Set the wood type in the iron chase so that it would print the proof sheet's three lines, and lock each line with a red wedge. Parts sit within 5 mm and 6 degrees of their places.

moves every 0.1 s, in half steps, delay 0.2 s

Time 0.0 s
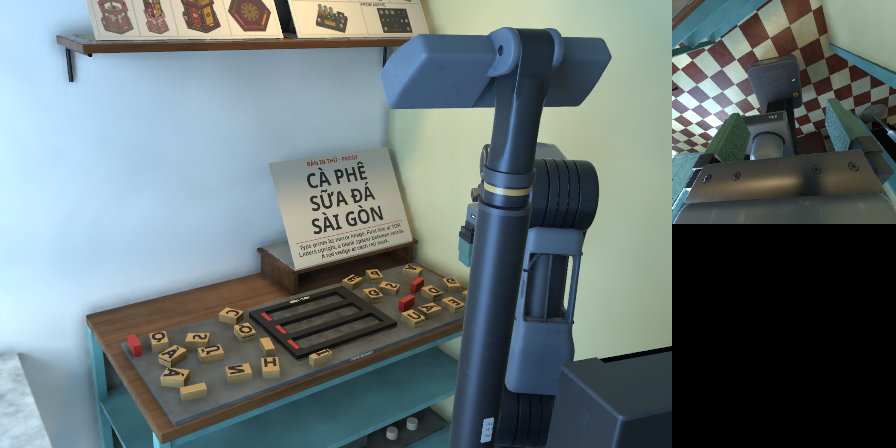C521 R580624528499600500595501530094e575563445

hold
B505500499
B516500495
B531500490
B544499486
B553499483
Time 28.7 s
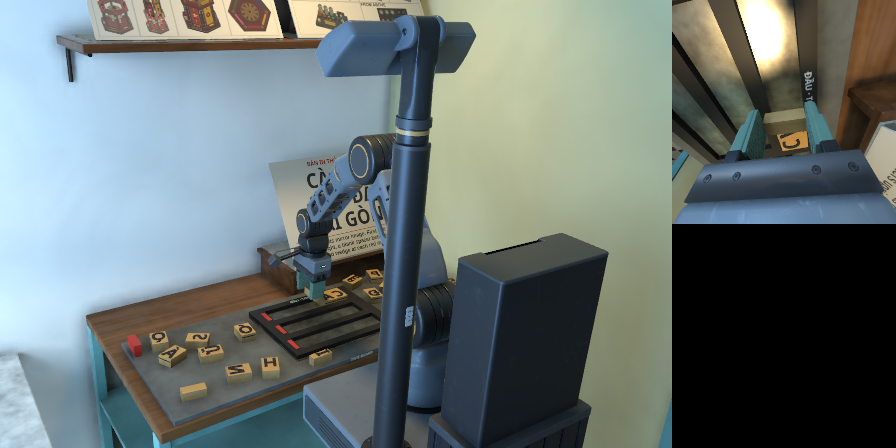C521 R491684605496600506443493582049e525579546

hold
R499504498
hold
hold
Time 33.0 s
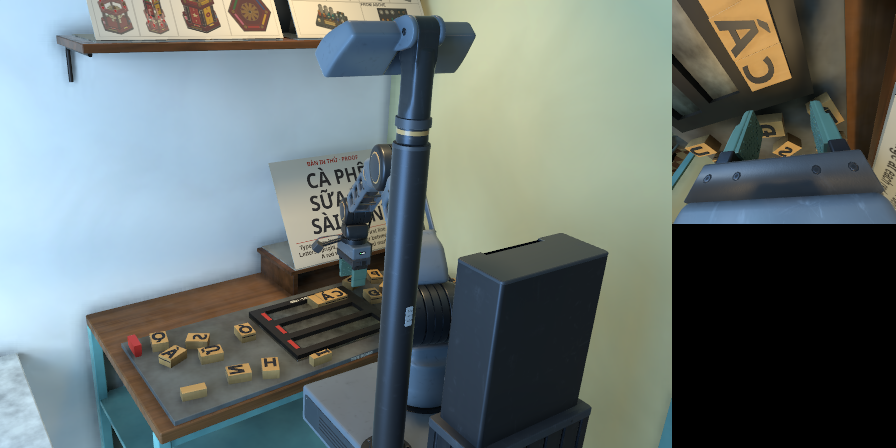C521 R520684627499600499460500591060e535586558

R565508584502514499500
R556508579499512498500
R542506565499510498500
R524506542502508499500
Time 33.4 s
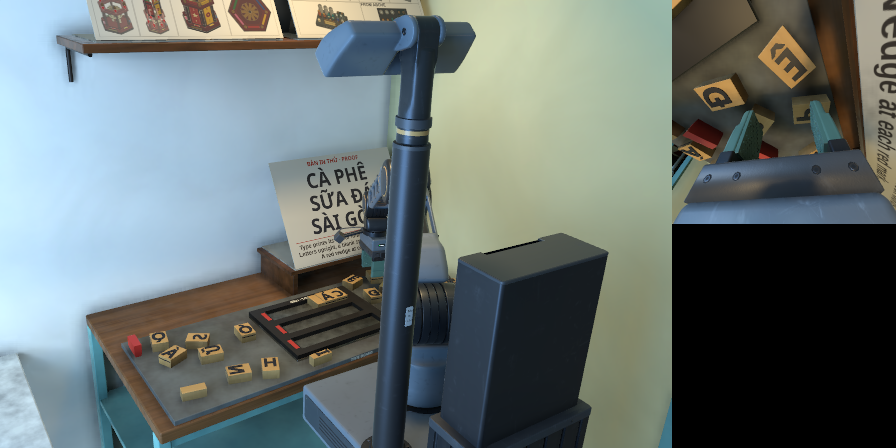C521 R536685647500600499471500596060e543600570

R508504520
hold
R499500503
hold
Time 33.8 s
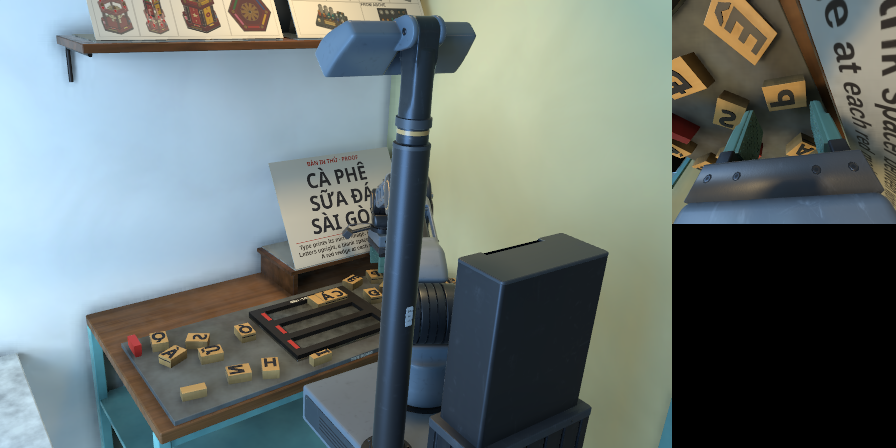C521 R539686653500600500474500597060e544606574

hold
hold
R501510502500502500500
R501522502
R501528502
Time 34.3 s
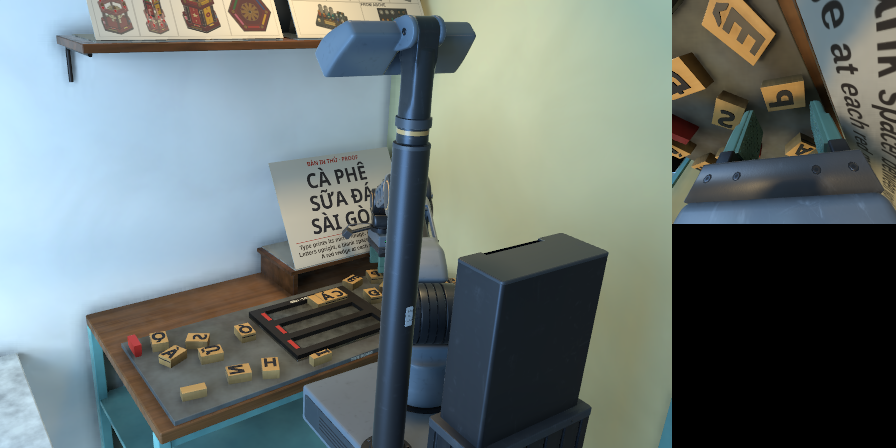C521 R539686653500600500475500597060e544606574

R500526500
R500520500
R498512501500500500480
hold
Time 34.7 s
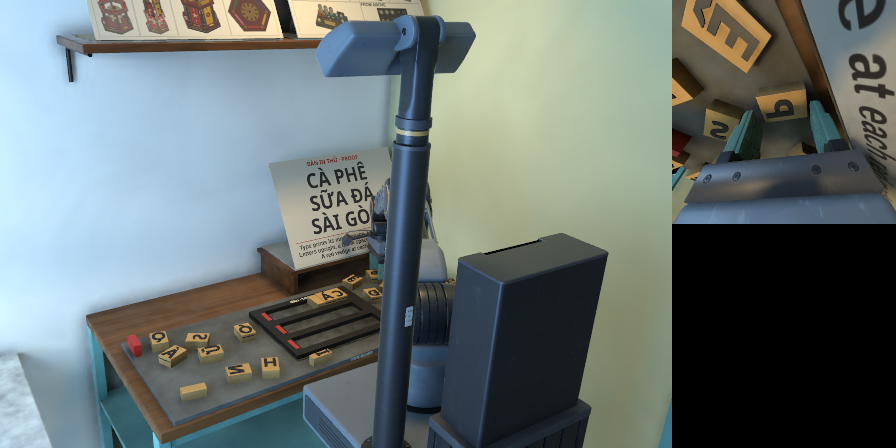C521 R539692653500600500475500597060e544609575

hold
hold
hold
hold
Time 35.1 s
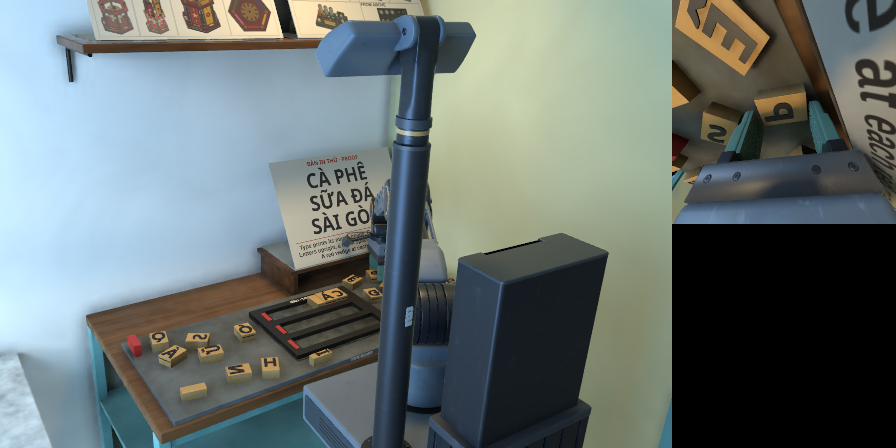C521 R539692654500600501475499597050e544609575

R500500500
R500486500
R500470500
R499456498
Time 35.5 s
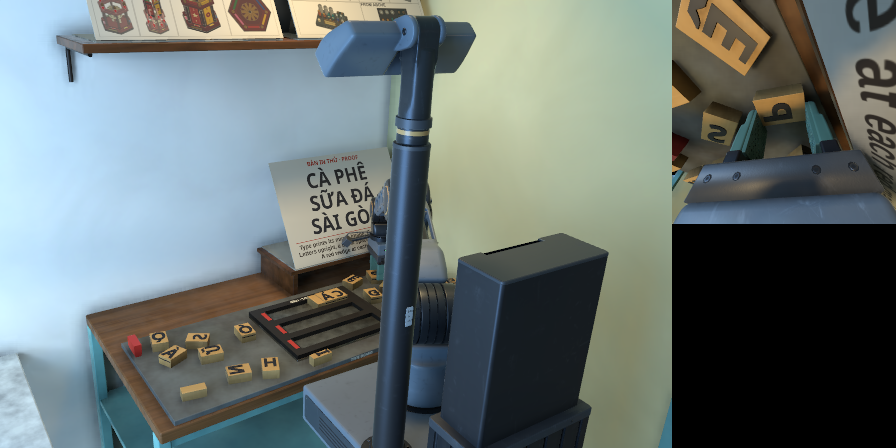C521 R539691654500600500475500597049e544609575

R495452493
R478462479500496500500
R457478459501492502500
R434488439503488501500
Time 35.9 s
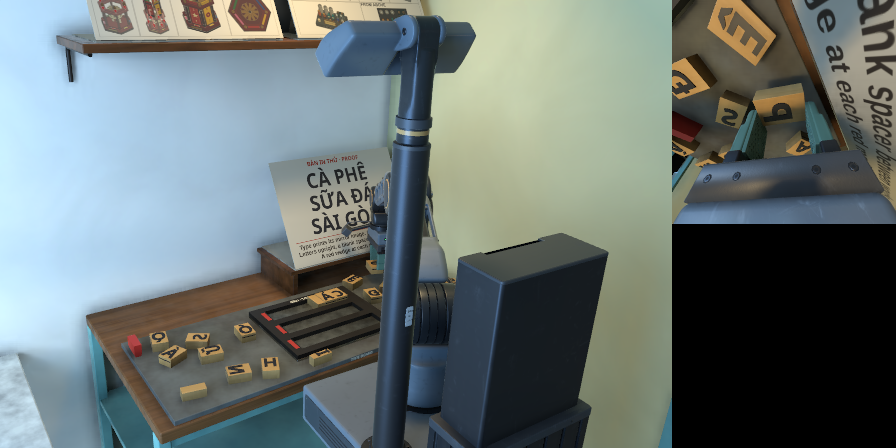C521 R537682651500600500474500597049e543603572

R420492425503484501500
R411494415503482501500
R410496412502482504500
R410498412502482504500
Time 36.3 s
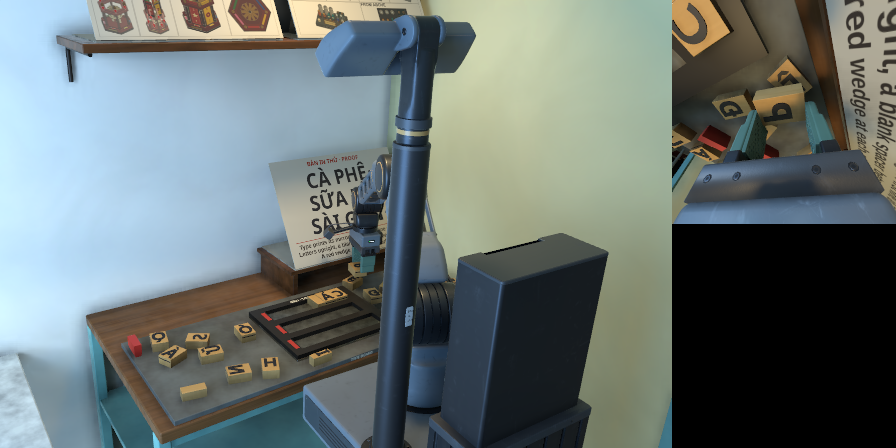C521 R521681636499600503463497593049e536590562

R411500415503482501500
R411504415503482501500
R411506413503482501500
R422510426501486502500
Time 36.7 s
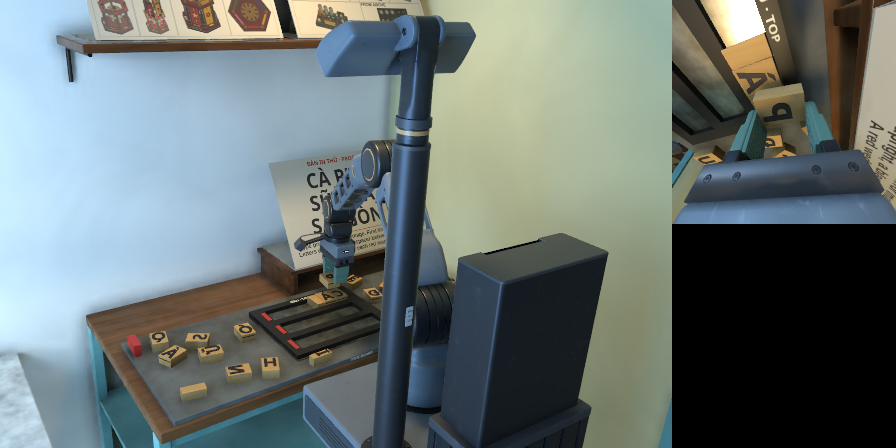C521 R504680619498600504453495588049e531583553

R436514440501488502500
R459518463501492502500
R482522482501496502500
R493522494
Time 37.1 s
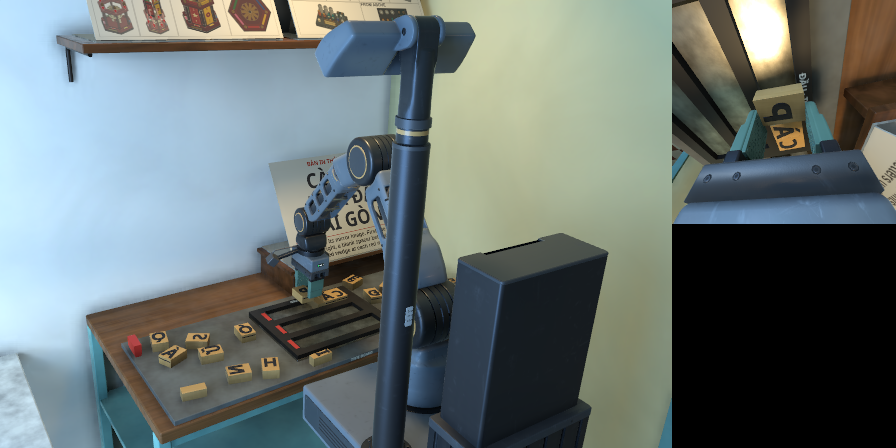C521 R487683603496600506444493582049e523579545

R497516499
R500508500
hold
hold
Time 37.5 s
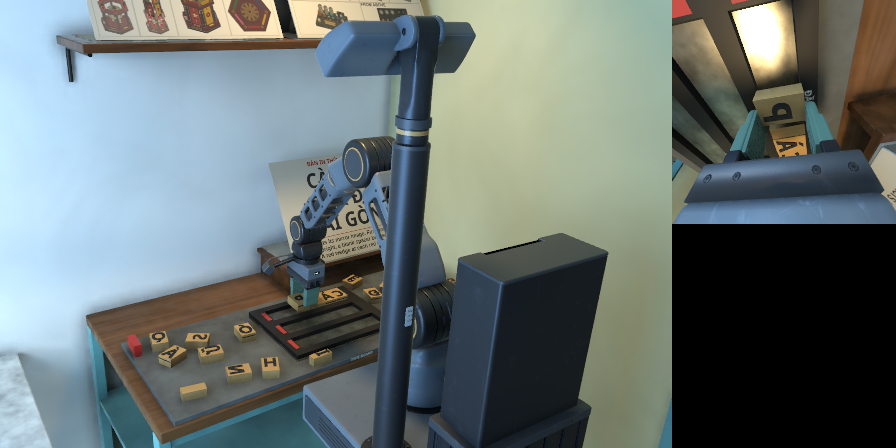C521 R487687602496600506443493582049e522580546

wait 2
R501502502
R502504504
R501506502500502500500
R502506499
R504506498497500499500
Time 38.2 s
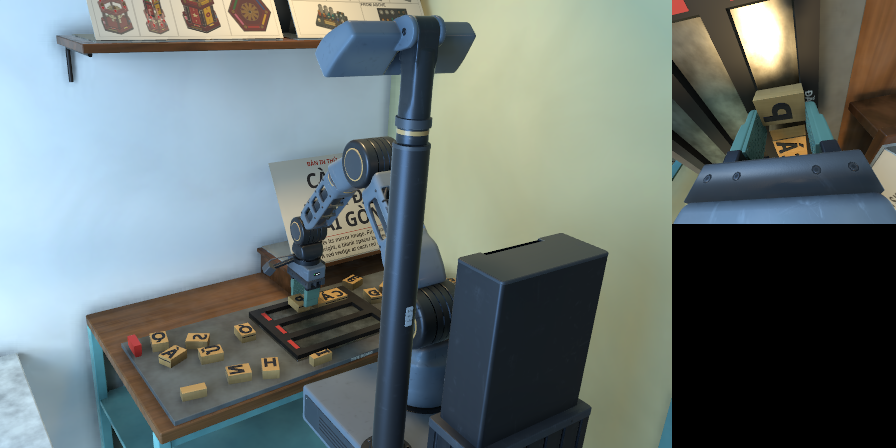C521 R487688603496600506443493582049e522581547

R503508501494500496500
R501510502493500494500
R498510501494500496500
R498510501494500496500
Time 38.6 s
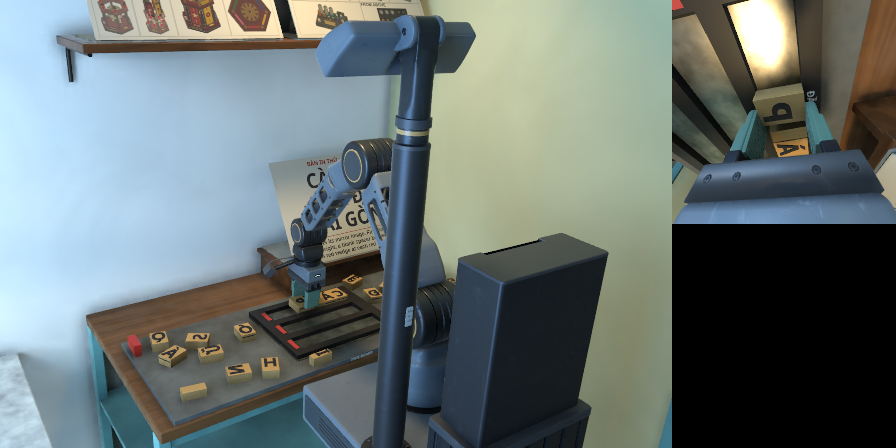C521 R487689603497600504444495583049e521582548

hold
hold
hold
R500504500500500500511
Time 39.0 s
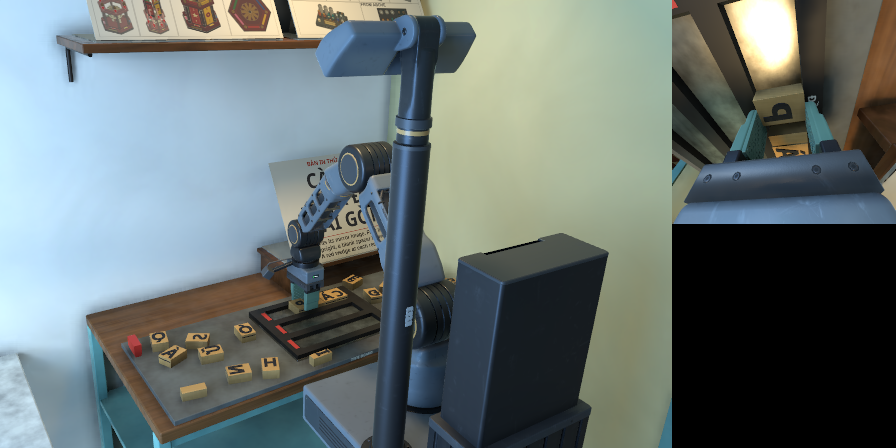C521 R487691603500600500444500583049e520584550

hold
hold
hold
hold
hold
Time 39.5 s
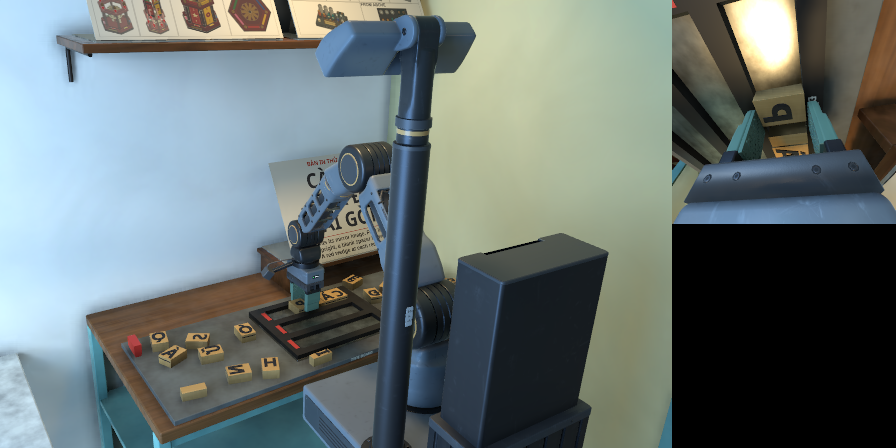C521 R487691603500600500444500583059e520584550

R501492502
R501480502
R500474496
R497472488500502500500
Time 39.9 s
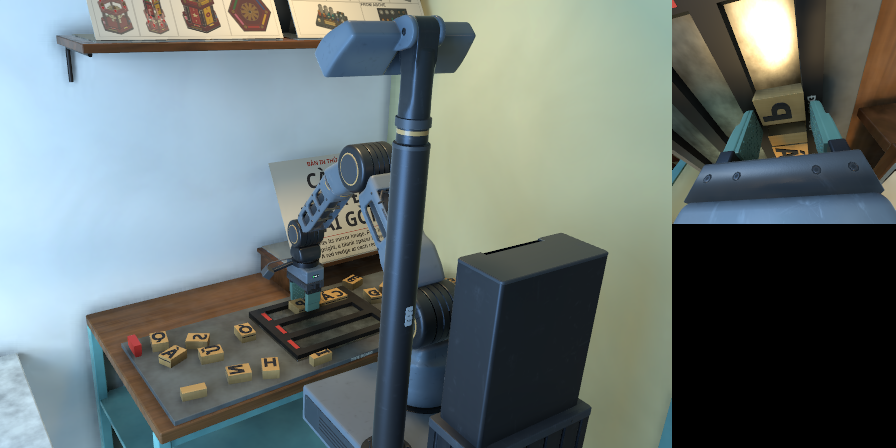C521 R487689603500600500444500583060e521583549

R492478464500506500500
R485486433500512500500
R479492401500518500500
R474492379500522500500
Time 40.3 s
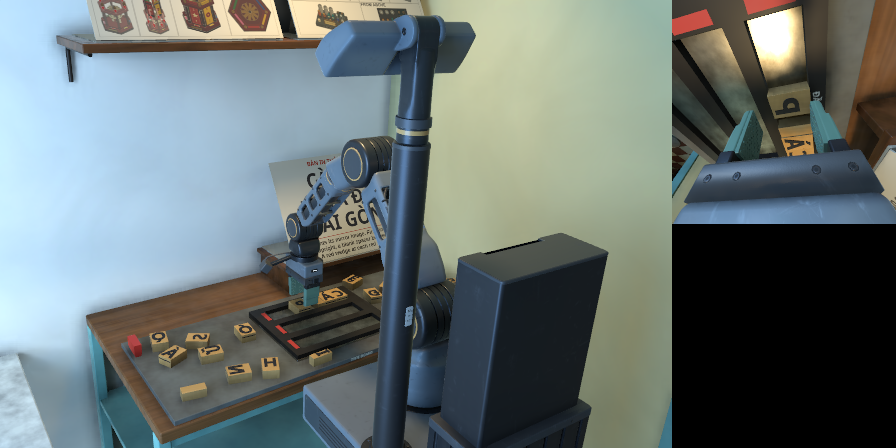C521 R485685595500600500448500585060e522578543

R472494369500524500500
R472498364498524501500
R472502364498524501500
R471504365498524501500
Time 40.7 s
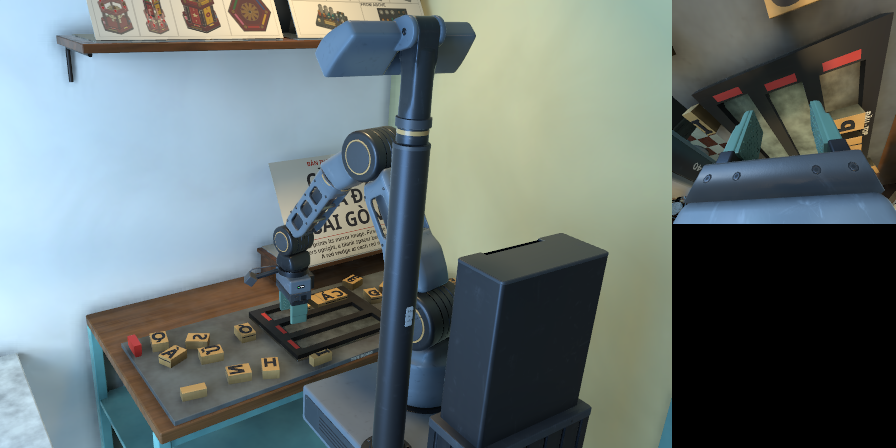C521 R481684571500600501461499592060e522572532

R472506373498522501500
R476508389498520501500
R482510419498516501500
R490506454
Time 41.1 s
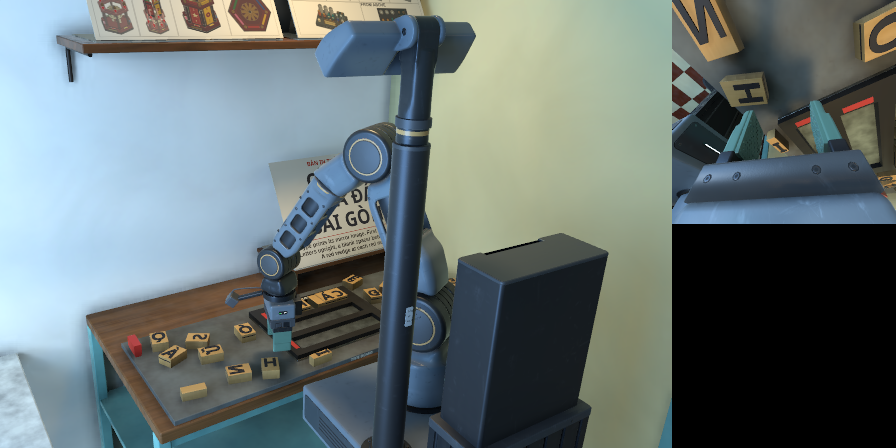C521 R474685540500600501479500598060e521568517

R494504481498504501500
hold
R499500498500500500500
hold
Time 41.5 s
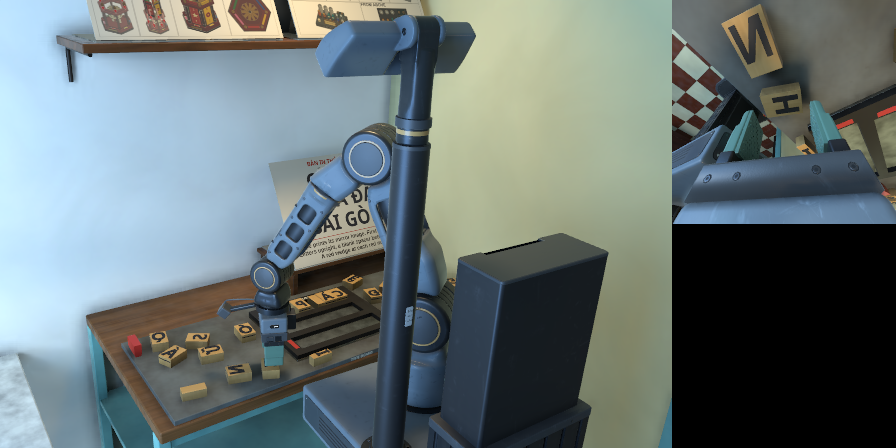C521 R473686534500600500484500599060e520568515

hold
hold
R500512500
R500522500
R500526500
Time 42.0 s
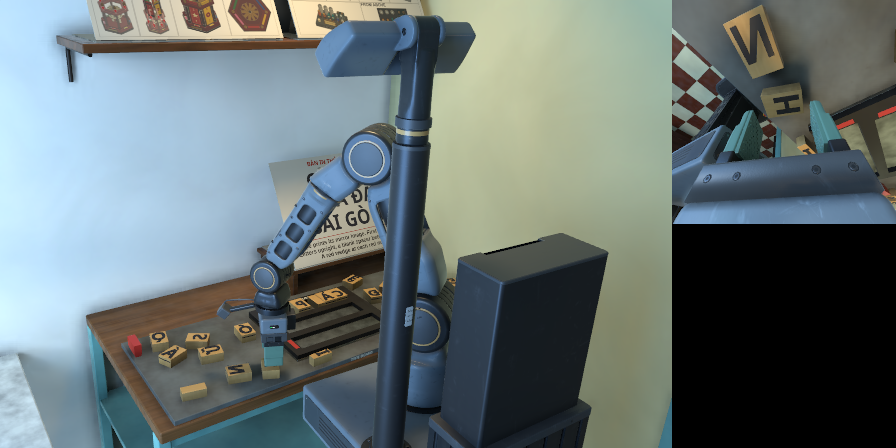C521 R473686534500600500483500599060e521568515

R500526500
R500520500
R500512500500500500480
hold
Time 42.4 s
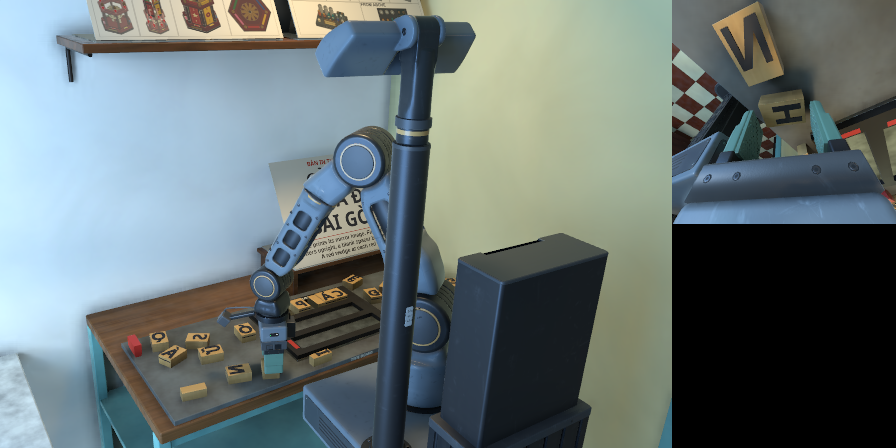C521 R473692534500600500483500599060e515571517

hold
hold
hold
hold
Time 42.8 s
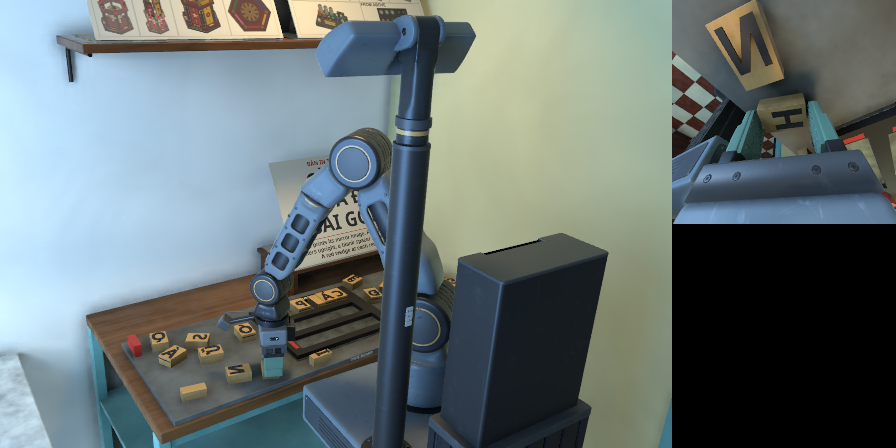C521 R473693534500600500483500599052e515571517

R500498500
R500484500
R500468500
R500456500500502500500
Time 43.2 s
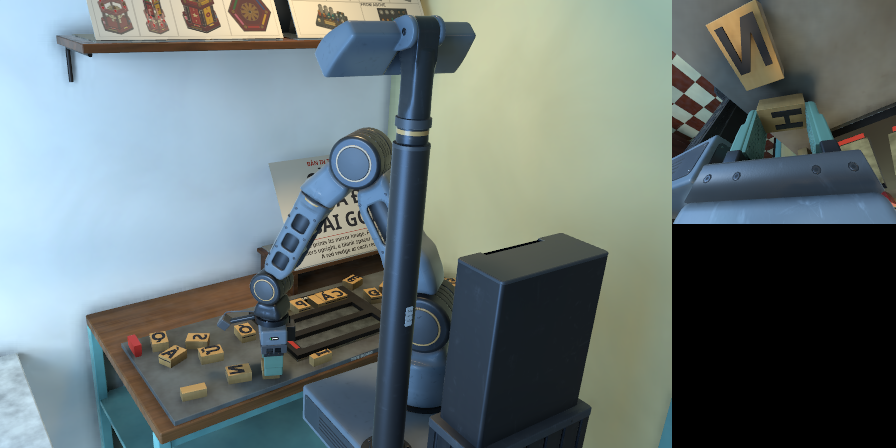C521 R473692534500600500483500599049e515571517

R500454504500506500500
R501466519500524500500
R502480536501544502500
R500490554501568502500
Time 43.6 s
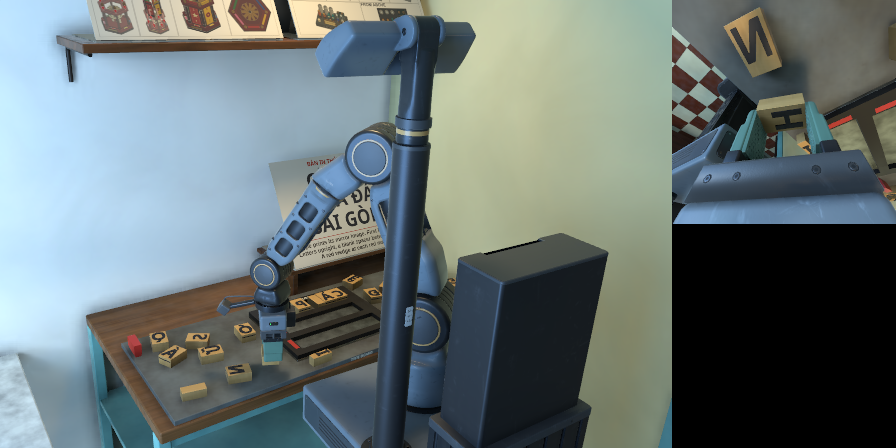C521 R473682535500600500492500600049e523567514

R502494568501586502500
R504496574503594501500
R502496575503596503500
R502498575502596504500
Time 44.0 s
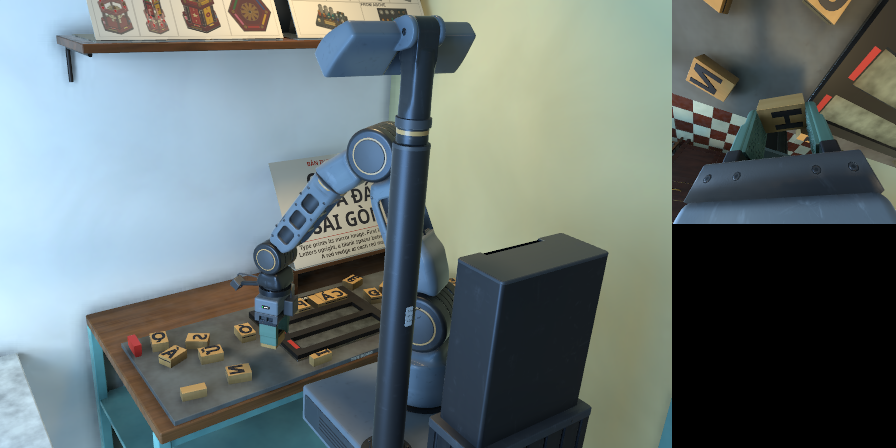C521 R473681549499600501549500587049e523568519

R503498576502596504500
R503500576502598504500
R502500575502596506500
R504502574500594506500
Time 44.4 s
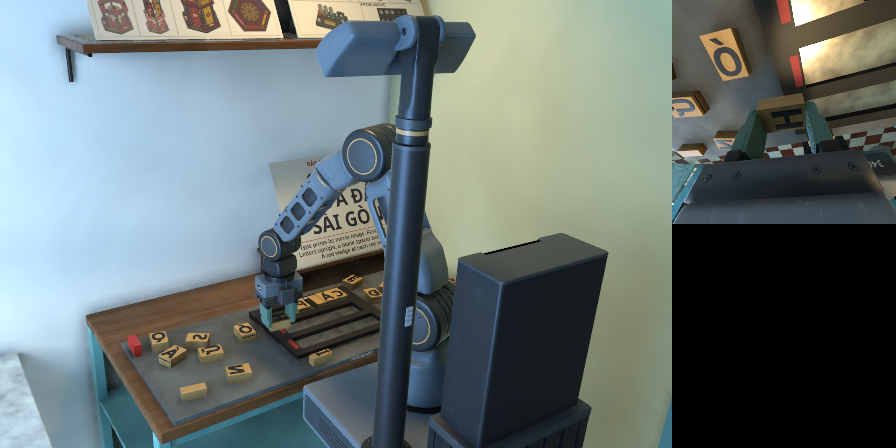C521 R474680564498600503592501540049e522570524

R505502576500598506500
R503504576500598504500
R502504573500594504500
R501508565500584506500
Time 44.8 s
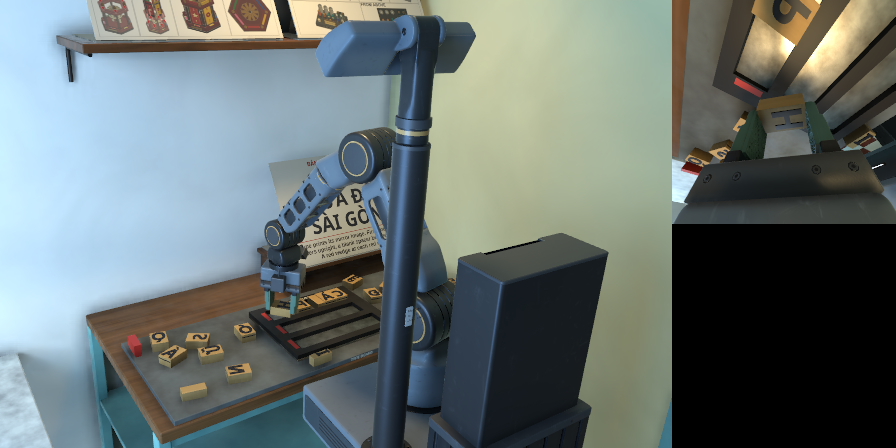C521 R475681580497600504595504469049e520573532

R502512553500570506500
R503518533502546504500
R501522517501522502500
R500520506
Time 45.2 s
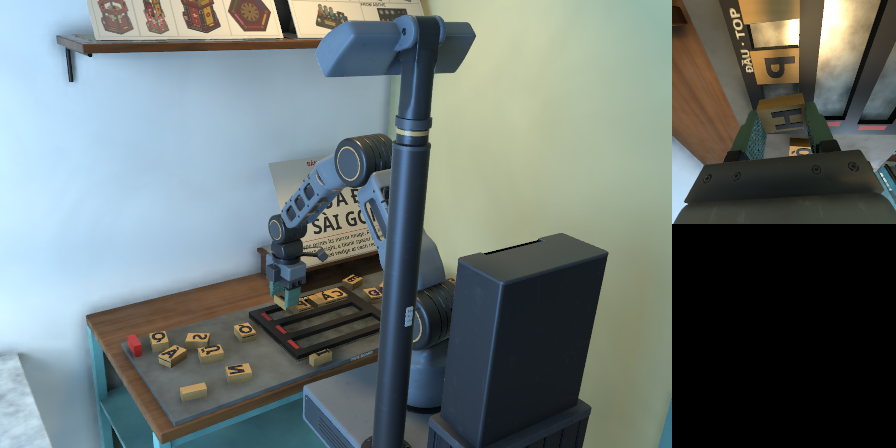C521 R475684593496600506560507420049e518579541

R501516502
hold
R499502498
hold
